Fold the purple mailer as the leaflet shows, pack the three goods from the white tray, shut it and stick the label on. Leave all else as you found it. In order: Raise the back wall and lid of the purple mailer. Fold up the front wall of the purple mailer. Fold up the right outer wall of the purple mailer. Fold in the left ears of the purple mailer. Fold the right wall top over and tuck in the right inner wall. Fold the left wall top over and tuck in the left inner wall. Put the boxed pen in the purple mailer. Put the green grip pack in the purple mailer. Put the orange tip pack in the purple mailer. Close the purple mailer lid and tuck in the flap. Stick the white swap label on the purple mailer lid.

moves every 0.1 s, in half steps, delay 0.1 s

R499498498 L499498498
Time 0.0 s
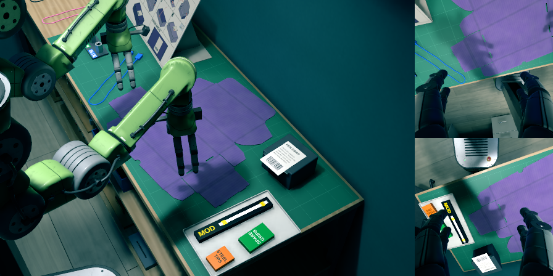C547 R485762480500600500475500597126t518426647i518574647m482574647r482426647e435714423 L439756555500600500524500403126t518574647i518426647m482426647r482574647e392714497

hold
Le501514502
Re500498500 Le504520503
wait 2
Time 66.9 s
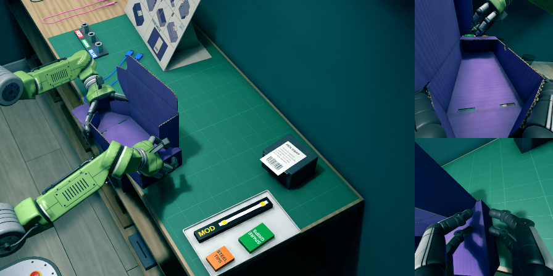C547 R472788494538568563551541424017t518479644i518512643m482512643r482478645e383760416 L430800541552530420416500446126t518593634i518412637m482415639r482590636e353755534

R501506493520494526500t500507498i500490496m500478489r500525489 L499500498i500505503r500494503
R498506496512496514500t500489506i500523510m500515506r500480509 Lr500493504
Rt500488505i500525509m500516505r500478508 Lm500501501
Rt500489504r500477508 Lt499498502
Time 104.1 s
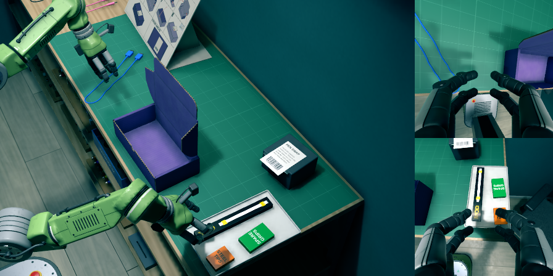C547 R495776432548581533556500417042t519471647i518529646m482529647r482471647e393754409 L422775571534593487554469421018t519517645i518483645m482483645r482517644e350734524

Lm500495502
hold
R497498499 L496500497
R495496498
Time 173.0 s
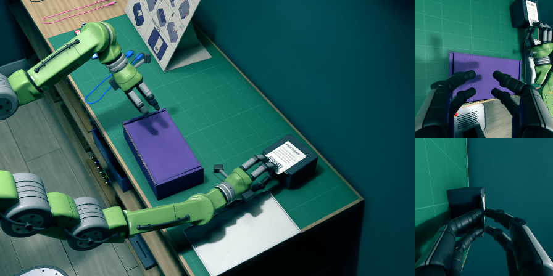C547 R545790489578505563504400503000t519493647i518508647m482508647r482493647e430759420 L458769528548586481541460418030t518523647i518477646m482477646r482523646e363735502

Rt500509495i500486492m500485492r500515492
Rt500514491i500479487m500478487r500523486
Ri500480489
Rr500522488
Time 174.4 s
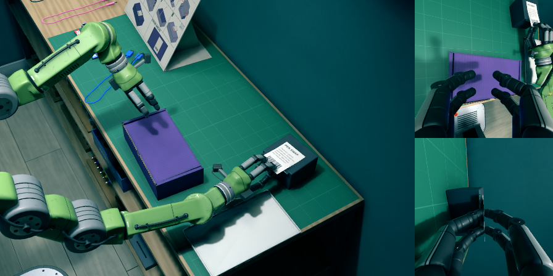C547 R544788488578505563504400503000t519495645i518506645m482506646r482495646e427761419 L458769528548586481541460418030t518523647i518477646m482477646r482523646e363735502

R490450507
R496456524
R498466537
R478478529
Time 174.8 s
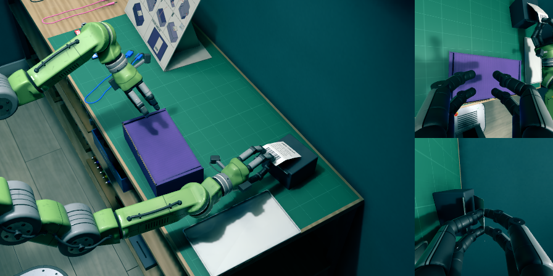C547 R543779491578505563504400503000t519495645i518506645m482506646r482495646e425761420 L458769528548586481541460418030t518523647i518477646m482477646r482523646e363735502

R450488511
R416494492
R398492483
R389494479
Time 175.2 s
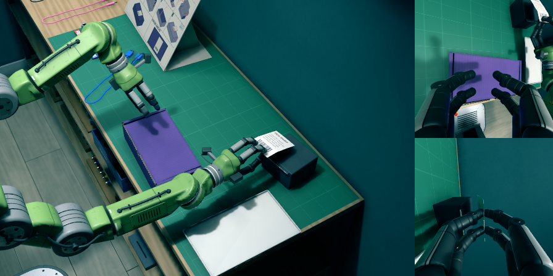C547 R531777493578506563505400504000t519495645i518506645m482506646r482495646e412765416 L458770528548586481541459418030t518523647i518477646m482477646r482523646e363735502

R387496480
R389498483
R389498488
R393500495500502500500
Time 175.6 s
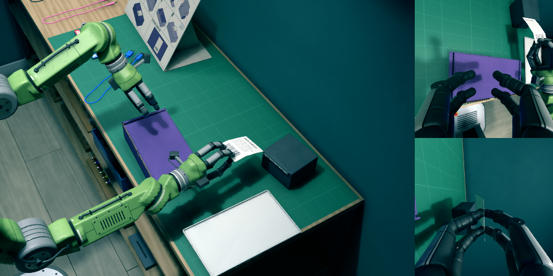C547 R509776489578506563505400504000t519495645i518506645m482506646r482495646e394765407 L458769528548586481541459418030t518523647i518477646m482477646r482523646e363735502

R394500503500506500500
R395496514500508500500
R399496521499512503500
R401496529497514504500e486440489
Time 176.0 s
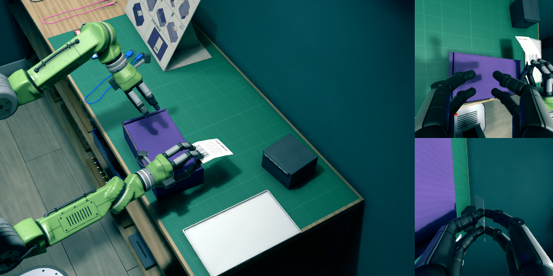C547 R491777489580507560506400504000t519495645i518506645m482506646r482495646e385752402 L458769528548586481541459418030t518523647i518477646m482477646r482523646e363735502

R401500538497516504500e488490490
R400504547496516506500
R402504555496516506500
R415502553496514504500
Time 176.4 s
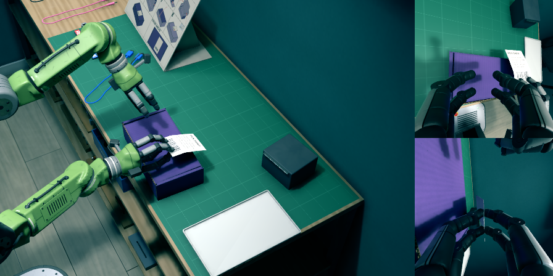C547 R471777496585511551509401505000t519495645i518506645m482506646r482495646e383743400 L458770528548586481541460418030t518523647i518477646m482477646r482523646e364736502

R430504548497510504500
R454502534
R478500515t500512494m500479488
hold
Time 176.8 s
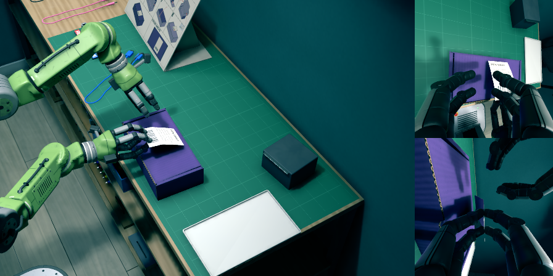C547 R457778505589513544512401506000t519495645i518506645m482506646r482495646e384742407 L458770528548586481541459418030t518523647i518477646m482477646r482523646e364736502

hold
R499498498
hold
R498500501t500516491i500476486m500473483r500527483 L503500496501500502500
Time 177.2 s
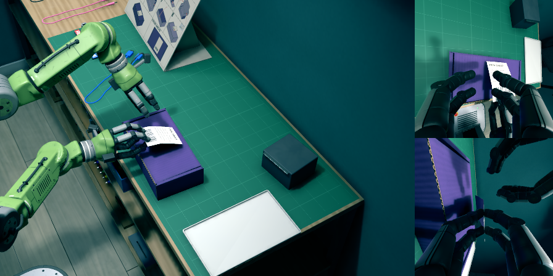C547 R456778505589514544512401506000t519495645i518506645m482506646r482495646e384742407 L458769528548586481541459418030t518523647i518477646m482477646r482523646e364736502

R501506502499502503500t500526483i500463473m500461470r500539470 L524506486508502512500
R504514503498502505500t500528480i500460468m500458465r500542465e503506510 L550512475520504522500
R506516504496500506500t500528480 L572520465531504536500
R506516504496500506500 L580524458538504541500
